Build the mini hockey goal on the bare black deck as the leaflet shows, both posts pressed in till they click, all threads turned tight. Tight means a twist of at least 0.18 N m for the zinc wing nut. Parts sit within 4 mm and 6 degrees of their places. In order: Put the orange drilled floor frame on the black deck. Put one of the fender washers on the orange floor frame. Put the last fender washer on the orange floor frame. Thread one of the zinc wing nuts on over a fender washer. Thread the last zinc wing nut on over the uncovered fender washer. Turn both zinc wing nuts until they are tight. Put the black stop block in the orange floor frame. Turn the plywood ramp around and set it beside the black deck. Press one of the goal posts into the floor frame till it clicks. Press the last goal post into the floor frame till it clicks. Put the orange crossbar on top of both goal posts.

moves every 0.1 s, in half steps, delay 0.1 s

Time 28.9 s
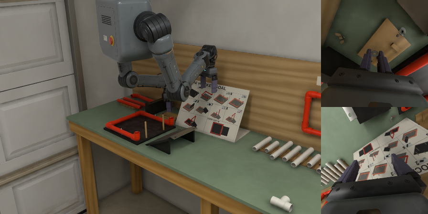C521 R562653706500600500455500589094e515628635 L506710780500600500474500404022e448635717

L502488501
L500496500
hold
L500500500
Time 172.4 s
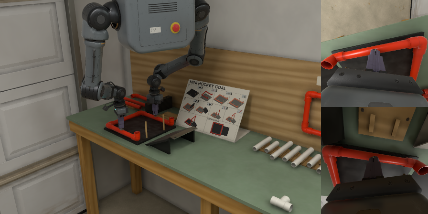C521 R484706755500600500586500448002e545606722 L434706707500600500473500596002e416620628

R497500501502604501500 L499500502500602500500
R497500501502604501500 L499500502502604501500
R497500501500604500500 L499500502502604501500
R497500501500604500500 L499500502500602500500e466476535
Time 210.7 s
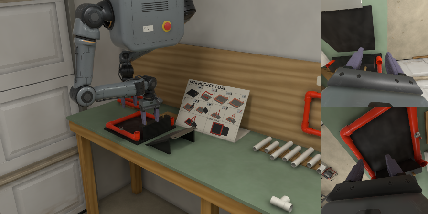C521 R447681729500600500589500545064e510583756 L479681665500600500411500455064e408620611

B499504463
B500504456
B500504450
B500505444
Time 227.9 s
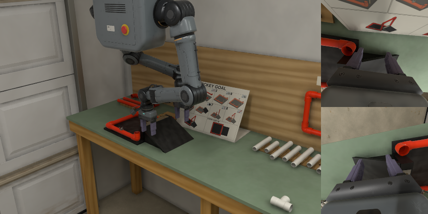C521 R476697667501600499429501571064e530620598 L524701717500600499568499427064e456604736

R589426552519484493500 L430480591512492512500e454492538
R595428557519484491500 L419486591514474508500e439498533
R593426556518484490500 L421488582515458507500e439500527
R593426556518484489500 L432492572516448503500
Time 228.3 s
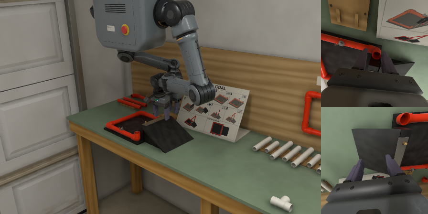C521 R497678679505599515421495561064e539617594 L509695737492599507575511435041e447602744

R594428554518486489500 L440494563517442501500
R596426555518486489500 L448496555515440500500
R594426554518484489500 L454498552514440498500
R593426556519484487500 L459498547515442496500
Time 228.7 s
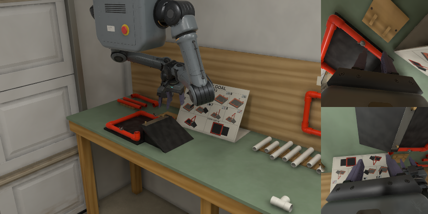C521 R515663690510596527415494552064e538617590 L497693750487598514594517469041e436602747

R593426556519486487500 L463498542516442494500
R595424557519486487500 L466500540514442493500
R590426552517488486500 L467502538514442493500
R584432547515490487500 L470502537515442491500
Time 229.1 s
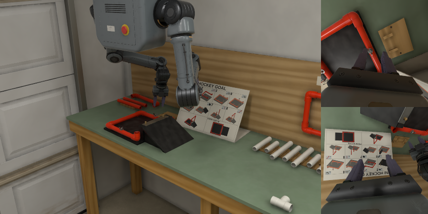C521 R539645703515589544408496539064e524620593 L488693760483597518597513521041e429603747

R573442542514490489500 L474500537515442491500
R549460531510492492500 L473500536515442491500
R531474519505496494500e498500539 L479502532513442491500
R515488507e510500518 L478504529513442491500
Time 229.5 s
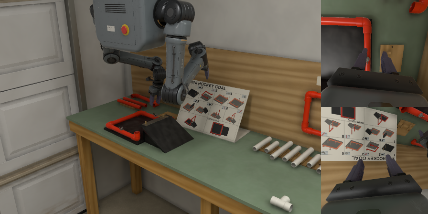C521 R552634711517583553406499533064e510622608 L482693768481596521578502562041e424604746

R505496502501500498500e507500503 L479502532516442490500
R500500500 L477504531516442490500
L480502530514442489500
L480502528514442489500
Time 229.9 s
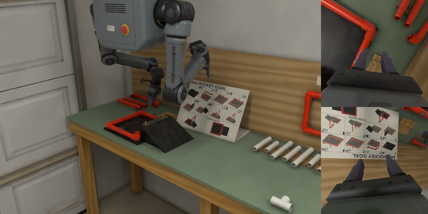C521 R553633712518583553405500532064e511622610 L477694775478595522543489590041e420605744

L481504527516444490500
L483504527516444490500
L485502528517442488500
L483504527517442488500
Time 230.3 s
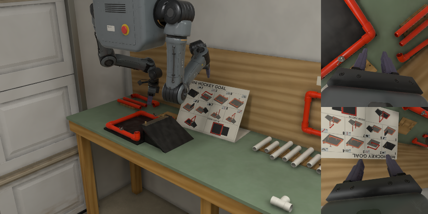C521 R553633712518583553405500533064e511622610 L473695781476594523499476597041e418607741

L484504526515444487500
L484504526517444488500
L486504526517444488500
L486504526517444488500
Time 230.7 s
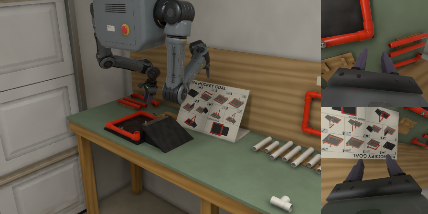C521 R553633712518583553405500533064e511622610 L469696787474594524455467583041e416609738

L486502526517444488500
L486504526517444488500
L487506525517444488500
L487504525519444487500
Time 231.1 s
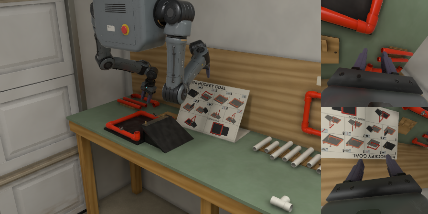C521 R553633712518583553405500533064e511622610 L466697793472593524422464551041e415610736

L487504525519444487500
L487504525519444487500
L487504525519444487500
L487504525521444488500
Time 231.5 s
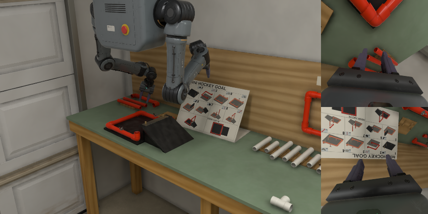C521 R553633712518583553405500533064e511622610 L463697799471592525405468507041e415611734

L487506523521446488500
L489506524521446488500
L489506524523446488500
L490504522527452490500
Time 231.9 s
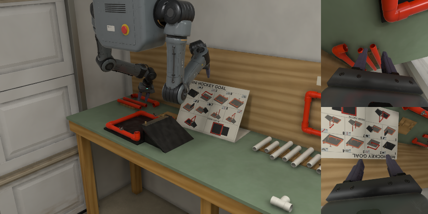C521 R553633712518583553405500533064e511622610 L460699804468591527410480462041e417612733

L492504518527458490500
L493504515526466492500
L497504512522474495500
L498504508514484498500
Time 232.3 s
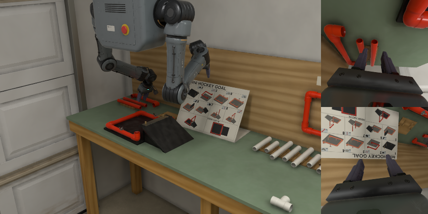C521 R553633712518583553405500533064e511622610 L458700807465588533423494436041e418612733

L498502504509490500500
hold
hold
hold
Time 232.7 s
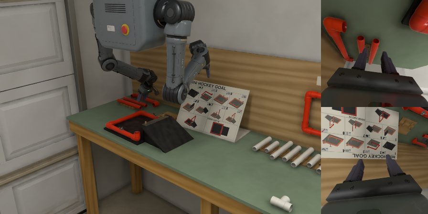C521 R553633712518583553405500533064e511622610 L458700808463585537429500429041e419611734

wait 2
L494510504
L489524510
L481540518
L477550522
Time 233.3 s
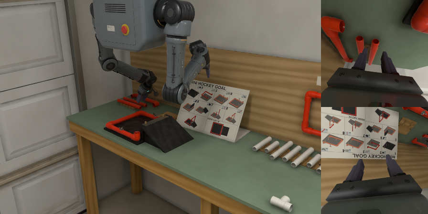C521 R553633712518583553405500533064e511622610 L456703810463585537429500429041e420611734

L477554522
L479550521
L485538518
L491522511
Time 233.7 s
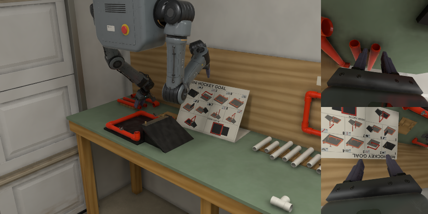C521 R553633712519583553405500533064e511622610 L451714814463585537429500429041e431609738

L496510505
hold
hold
L500500500500500500460
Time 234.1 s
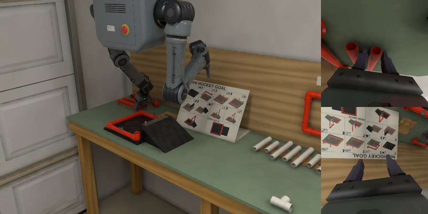C521 R553633712518583553405500533064e511622610 L450717816463585537429500430041e436608740

hold
hold
hold
hold
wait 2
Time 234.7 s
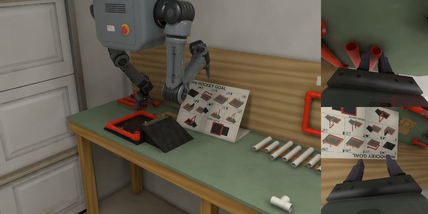C521 R553633712518583553405500533064e511622610 L450717816463585537429500430026e436608740

hold
L500490500
L500476500e450508495
L497458501e433510493
L497446501e434506490
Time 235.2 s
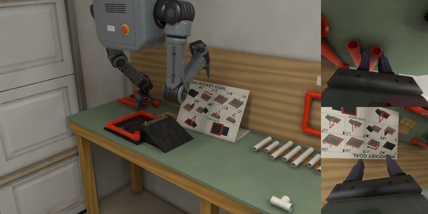C521 R553633712518583553405500533064e511622610 L450715816463585537429500429026e431609739

L500454500
L500470500
L500484500
hold
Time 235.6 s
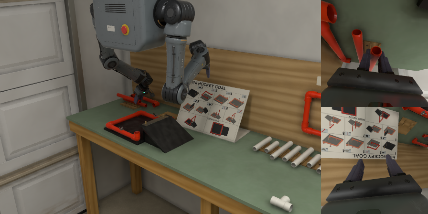C521 R553633712518583553405500533064e511622610 L450706816463585537429500430026e420610737

hold
hold
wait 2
L506494505503498497500
L514488508508496493500
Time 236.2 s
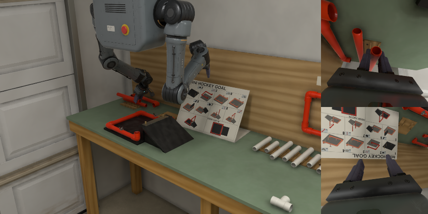C521 R553633712518583553405500533064e511622610 L450705816463585537429500430026e420610737

L524480515513494486500
L534472522518492480500
L549462527524490471500
L560454527527488464500
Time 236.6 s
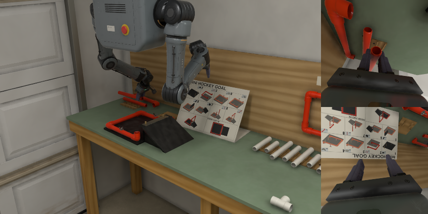C521 R553633712518583553405500533064e511622610 L454701818469585542432511427026e418610736

L565446525528488453500
L563438522526488448500e471510471
L554426516524488447500e467510467
L546412515522486446500e470514460
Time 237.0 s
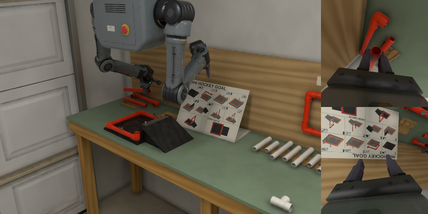C521 R553633712518583553405500533064e511622610 L469689825494581558451548427026e414612731

L537402510520482446500e476514456
L526392510520478447500e482512457
L519390511519476449500e492512459
L515396511519472449500e503514464
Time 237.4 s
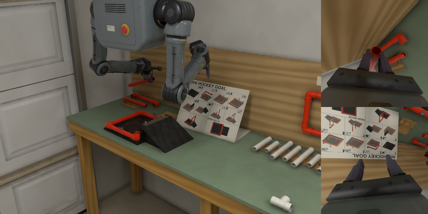C521 R553633712518583553405500533064e511622610 L477670827514570570481571432026e409615722

L513408510516470450500e515514467
L508418510515468452500e527514470
L504430511514466451500e536512470
L499442511511466452500e542512471
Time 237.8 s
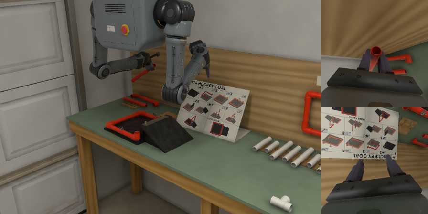C521 R553633712518583553405500533064e511622610 L480648829522553582525578443026e412618714

L498454510511466452500e549510474
L496464509509464451500e553508476
L494472508506464452500
L490476508504462453500
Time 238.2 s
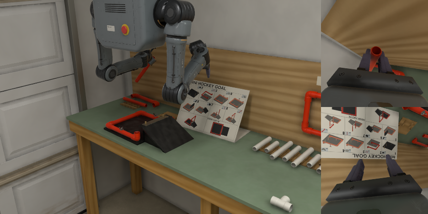C521 R553633712518583553405500533064e511622610 L479635832515537592570562464026e422621708

L488478508501460454500
L489478506498460457500
L489474506494458460500
L491470505491456461500e586480515
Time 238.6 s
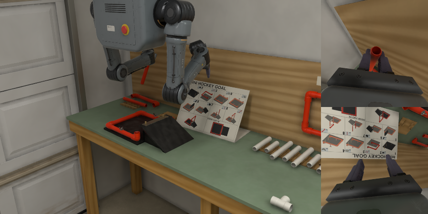C521 R553633712519583553405500533064e511622610 L477630833499534594594533489026e438620705

L494466504489456466500e589472527
L495466502486460472500e590464534
L500468500486466478500e576462535
L503474499488474483500
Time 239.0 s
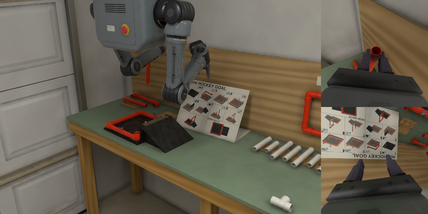C521 R553633712519583553405500533064e511622610 L475623834479544587598507519026e457615710

L501482498492482490500
L501490498494490493500
L500494500
L499498502500498500500
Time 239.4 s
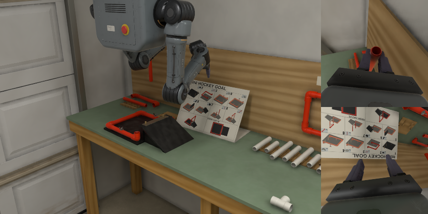C521 R553633712519583553405500533064e511622610 L476619833472552581594500533026e466609715

hold
hold
hold
B495499496
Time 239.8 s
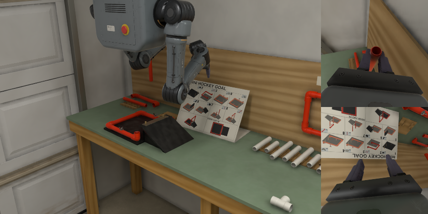C521 R553633712518583553405500533064e511622610 L475619834471552580594500534026e467608716

B487497489
B477495481
B468494473
L499500497 B461493466
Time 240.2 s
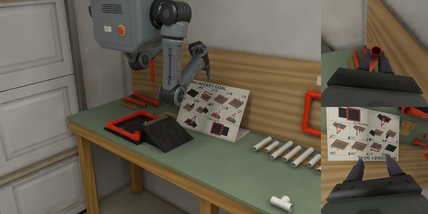C521 R553633702521583552407500537064e507622604 L480619827474552581595500530026e466608711

B453492460
B447491455
B442490450
B438490447
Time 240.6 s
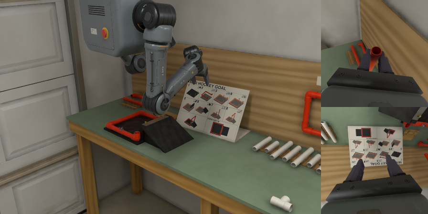C521 R547633672527583549412500548064e490622583 L491619805485552584598500518026e463608693

B435489444
B433489443
B433489443
B435490444
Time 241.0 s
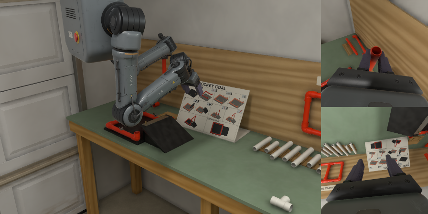C521 R533633633535583544422500563064e463622555 L501619774500552585600500501026e455608669

B438490447
B441490450
B446491454
B453492459
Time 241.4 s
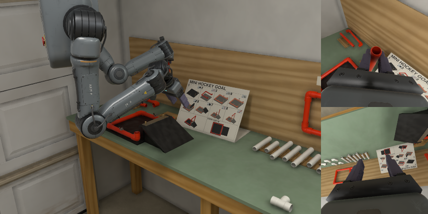C521 R515633599542583538433500574064e432622533 L506619743513552584599500484026e442608647

B460493466
B468494473
B477495480
B486497487
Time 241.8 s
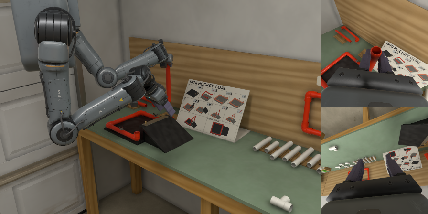C521 R500633580545583533441500581064e409622522 L506619725522552582597500475026e432608634

B494499495
hold
hold
hold
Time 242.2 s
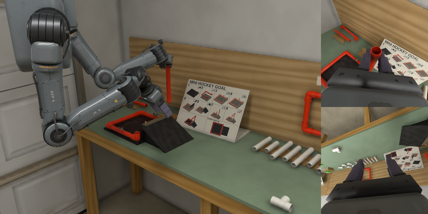C521 R499633578546583533442500582064e405622520 L506619722523552582596500473026e430608631

hold
L499508511499502502500
L499516522498506504500
L493518530497516503500
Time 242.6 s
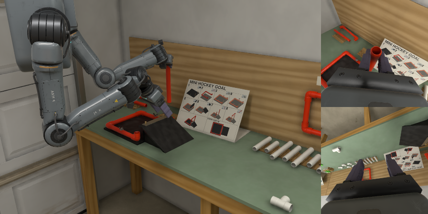C521 R499633578546583532442500582064e405622520 L506620724524553582596501472026e430608632

L489516534493528501500
L488510536488540497500
L489502533486548492500
L484504515495548491500
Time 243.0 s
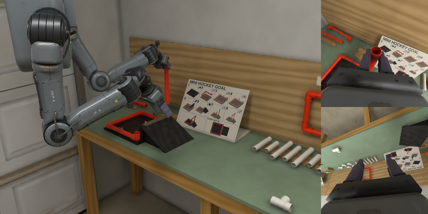C521 R499633578546583532442500582064e405622520 L504623731542558570587497450026e422613636

L482510496505546494500
L485524480509542495500
L490540469512536499500e466508464
L497544463511528501500e467508476
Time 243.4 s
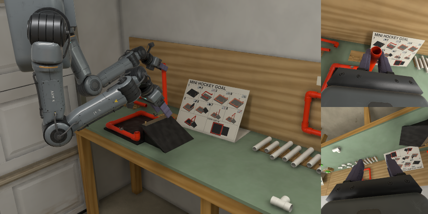C521 R499633578546583532442500582064e405622520 L501627730565554554566496425026e412617632

L500536471506518501500e477506487
L501522483503510499500
hold
L501502498
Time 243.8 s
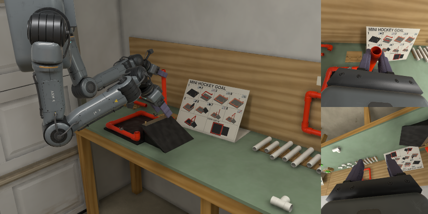C521 R499633578546583532442500582064e405622520 L501634724571552548556500417026e407618628

hold
hold
hold
L508508506
L520516514
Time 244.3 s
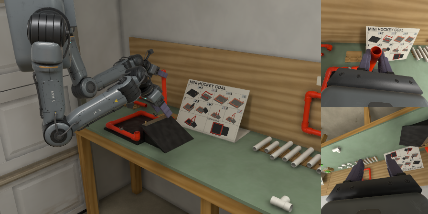C521 R498633578546583532442500582064e405622520 L501634725571552548556500417026e407618628

L534524522
L542532528499500502500
L533536524e529492524
L518536513e527490504
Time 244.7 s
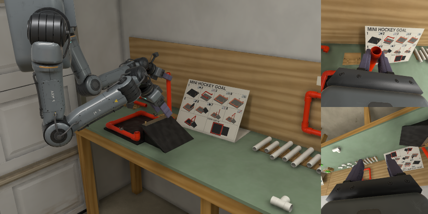C521 R499633578546583532442500582064e405622520 L509640730571553548556500417026e411617633

L507534503e517494497
L503526499
L500514500
hold
